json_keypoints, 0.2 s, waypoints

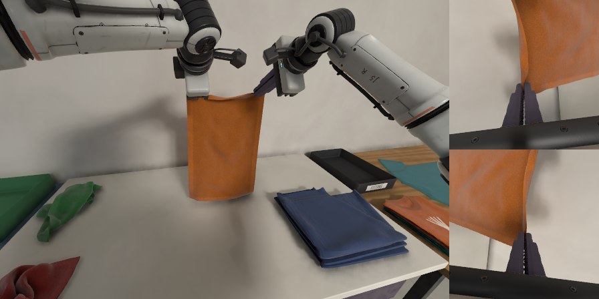R 751 -108 1232, 80 31 -51, 51 11 86, 3. L 709 88 1233, 84 18 -51, -50 -11 -86, 4. Base. Head 0 26. Camera 162 0 1315, 90 0 -44, 0 -100 0
{"right": {"points": [655.4, -145.1, 1293.9, 745.7, -109.5, 1222.4, 757.3, -107.0, 1242.0]}, "left": {"points": [608.5, 67.0, 1294.5, 703.2, 87.1, 1222.4, 715.2, 89.6, 1243.0]}, "base": [0.0, 0.0, 0.000], "head": [-0.001, 0.451]}

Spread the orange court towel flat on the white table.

{"right": {"points": [671.6, -143.3, 1304.0, 763.8, -106.8, 1235.2, 775.9, -104.1, 1257.8]}, "left": {"points": [625.1, 70.3, 1304.7, 722.6, 91.1, 1237.1, 733.2, 93.4, 1256.7]}, "base": [0.1, 0.0, 0.000], "head": [-0.001, 0.452]}
